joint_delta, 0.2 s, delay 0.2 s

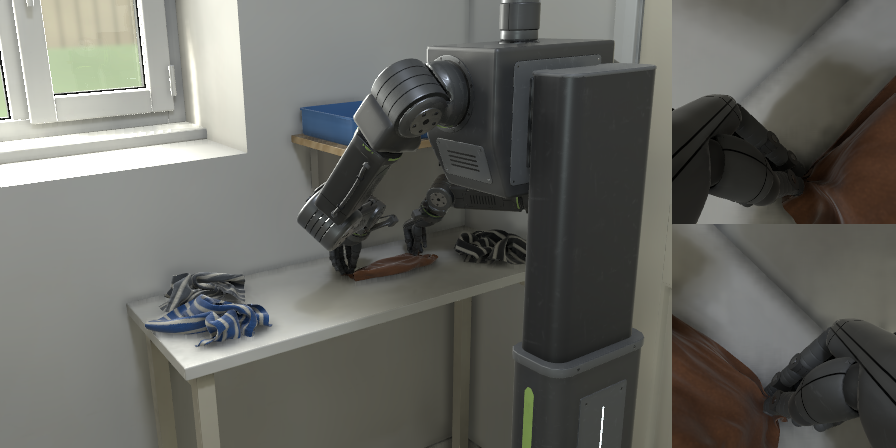R joints 24 25 -38 79 14 -54 35, 572 -187 814, 0 1 -100, 100 0 0, 0, tips 13 35 105, 18 43 106, 3 40 106, -11 38 102, -24 40 92. L joints 38 11 -64 71 7 -61 62, 560 16 814, 0 -1 -100, -100 0 0, 0, tips 11 -33 105, 18 -42 105, 3 -37 104, -10 -38 102, -23 -40 91. Torso joints 823. Base. Camera -828 902 1420, 82 -50 -29, -53 -85 -3

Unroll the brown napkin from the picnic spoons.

R487506503525475505515501t505538475i497478488m501488493r500501500l500501500 L491506497525465492524500t506461478i497521488m501508495r500499500l500500500 B500500500
